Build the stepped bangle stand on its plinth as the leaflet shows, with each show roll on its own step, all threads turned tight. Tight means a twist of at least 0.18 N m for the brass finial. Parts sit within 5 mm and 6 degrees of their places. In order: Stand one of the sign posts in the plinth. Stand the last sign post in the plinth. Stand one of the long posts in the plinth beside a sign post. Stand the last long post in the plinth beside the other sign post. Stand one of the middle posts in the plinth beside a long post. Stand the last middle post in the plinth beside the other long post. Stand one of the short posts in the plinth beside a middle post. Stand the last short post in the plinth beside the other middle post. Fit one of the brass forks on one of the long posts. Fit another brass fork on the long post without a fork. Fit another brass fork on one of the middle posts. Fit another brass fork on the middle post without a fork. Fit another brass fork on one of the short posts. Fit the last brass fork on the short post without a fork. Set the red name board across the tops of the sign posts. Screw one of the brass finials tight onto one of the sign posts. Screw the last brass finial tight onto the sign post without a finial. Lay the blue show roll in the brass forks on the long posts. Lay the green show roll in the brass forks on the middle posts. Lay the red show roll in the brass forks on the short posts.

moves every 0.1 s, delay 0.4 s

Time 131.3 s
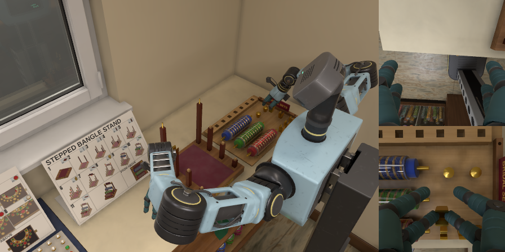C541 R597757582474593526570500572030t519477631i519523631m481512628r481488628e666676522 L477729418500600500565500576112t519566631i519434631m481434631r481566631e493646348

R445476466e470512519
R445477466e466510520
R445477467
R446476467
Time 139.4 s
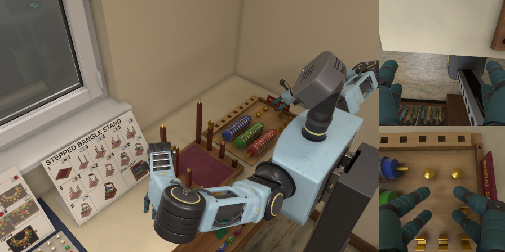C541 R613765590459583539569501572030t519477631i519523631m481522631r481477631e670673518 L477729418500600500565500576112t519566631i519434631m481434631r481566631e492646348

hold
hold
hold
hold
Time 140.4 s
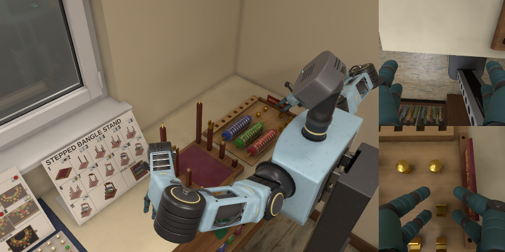C541 R620772597459582540569500572030t519477631i519523631m481522631r481477631e667678521 L477729418500600500565500576112t519566631i519434631m481434631r481566631e492646348

R499508499
R498518500
R498523501
R498521502501499500500
R499514501
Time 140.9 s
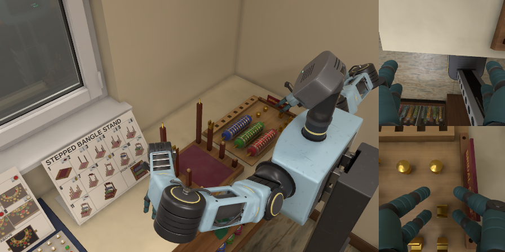C541 R620772597459582540569500572030t519477631i519523631m481522631r481477631e667678521 L477729418500600500565500576112t519566631i519434631m481434631r481566631e492646348

hold
hold
hold
hold
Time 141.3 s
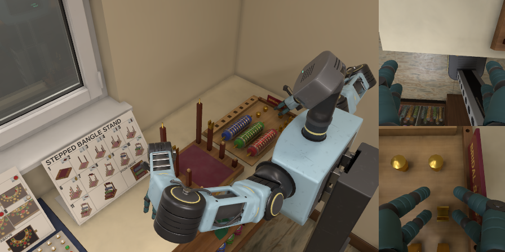C541 R619779597459582540569500572030t519477631i519523631m481522631r481477631e664681524 L477729418500600500565500576112t519566631i519434631m481434631r481566631e492646348

hold
Rm500494500r500505501
Rm500488496r500512496
Rm500488496r500512496
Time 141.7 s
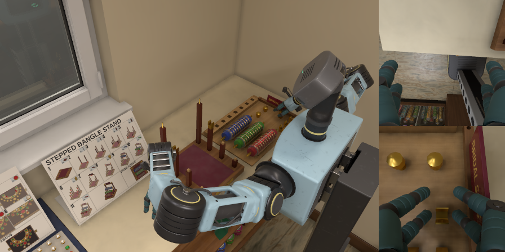C541 R619781598458582540569500573030t519477631i519523631m481522631r481477631e663682525 L477729418500600500565500576112t519566631i519434631m481434631r481566631e492646348

Rm500488496r500512496
Rm500488495r500512495
hold
Rm500489495r500511495
hold
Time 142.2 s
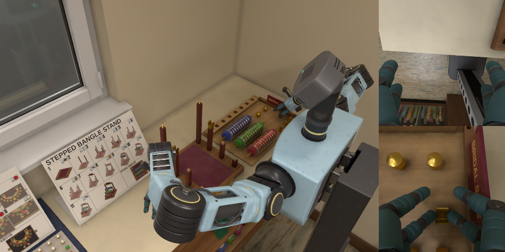C541 R619781598459582540569500573030t519477631i519523631m481514628r481486629e663682525 L477729418500600500565500576112t519566631i519434631m481434631r481566631e492646348

hold
R500492498
R500484498
R500473498
R498465497
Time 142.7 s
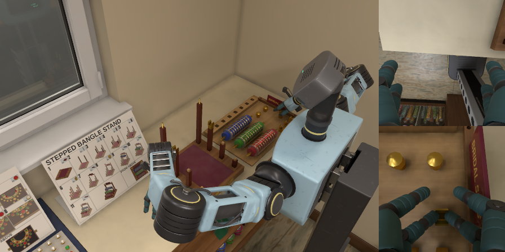C541 R619781598459582540569500573030t519477631i519523631m481512628r481488628e663682525 L477729418500600500565500576112t519566631i519434631m481434631r481566631e492646348

R492458491
R484455483e518483483
R471460472e515483484
R460468462
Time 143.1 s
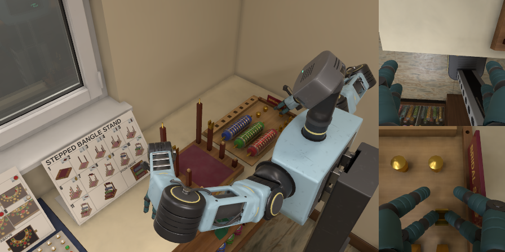C541 R619777597459582540569500573030t519477631i519523631m481512628r481488628e665680523 L477729418500600500565500576112t519566631i519434631m481434631r481566631e492646348

R452477455
R449482451
R448484450
R448485449
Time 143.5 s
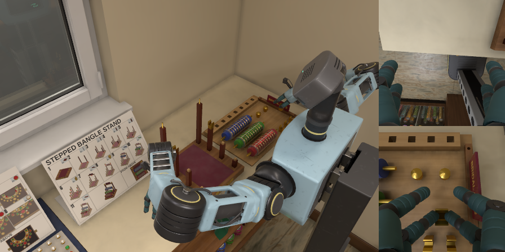C541 R615763593459582540569499572030t519477631i519523631m481512628r481488628e671674517 L477729418500600500565500576112t519566631i519434631m481434631r481566631e492645348

R448485450500501501500
R448485450
R448485451
R448486450
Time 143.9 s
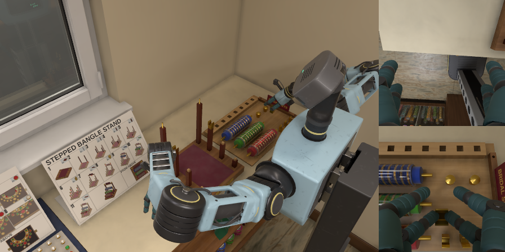C541 R598756578459582540569499572030t519477631i519523631m481511628r481488628e672671515 L476729418500600500565500576112t519566631i519434631m481434631r481566631e492645348

R448485450
R449486450
R449485450
R449487450
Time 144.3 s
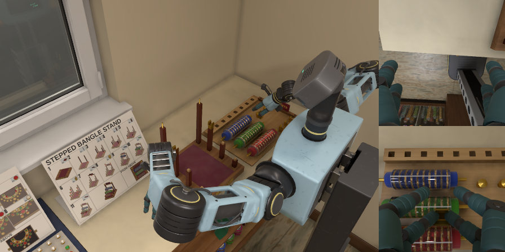C541 R580751562459582541570499572030t519477631i519523631m481511628r481488628e669674519 L477729418500600500565500576112t519566631i519434631m481434631r481566631e492645348

R449488450e441525527
R450491449e432524523
R450493448e426522518
R451496447
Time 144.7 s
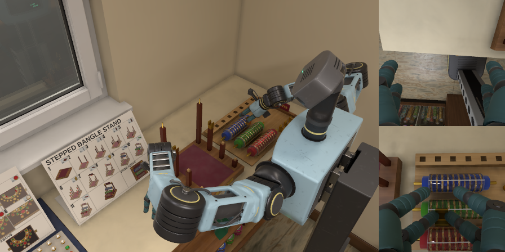C541 R562747545459582540570499572030t519477631i519523631m481511628r481488628e658681528 L476729418500600500565500576112t519566631i519434631m481434631r481566631e492645348

R451498446
R452499446
R452499446
R452500446
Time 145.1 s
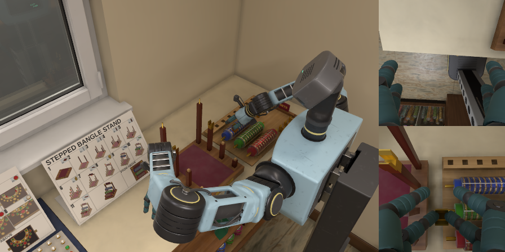C541 R545744529459582541570499572030t519477631i519523631m481511628r481488628e637690536 L476729418500600500565500576112t519566631i519434631m481434631r481566631e492645348

R452500445
R452500446
R453500447499499501500e437499466
R456501450e443491465
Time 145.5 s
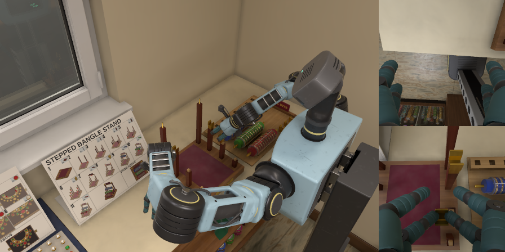C541 R528743512459582541570499572030t519477631i519523631m481511628r481488628e610697536 L476729418500600500565500576112t519566631i519434631m481434631r481566631e492645348

R462502457
R468504464
R476505473
R483505481
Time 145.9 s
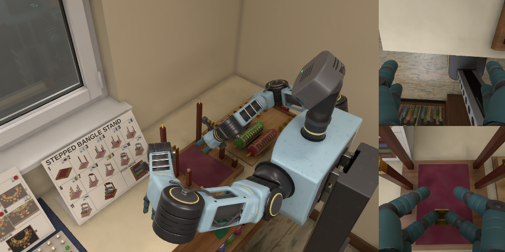C541 R511744494460582541570499571030t519477631i519523631m481511628r481488628e586701526 L476729417500600500565500576112t519566631i519434631m481434631r481566631e492645348

R491504489
hold
hold
hold
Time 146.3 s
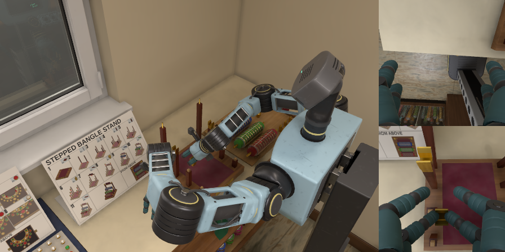C541 R498745481459582540570499572030t519477631i519523631m481511628r481488628e572699515 L476729417500600500565500576112t519566631i519434631m481434631r481566631e492645348

hold
hold
hold
R503499501
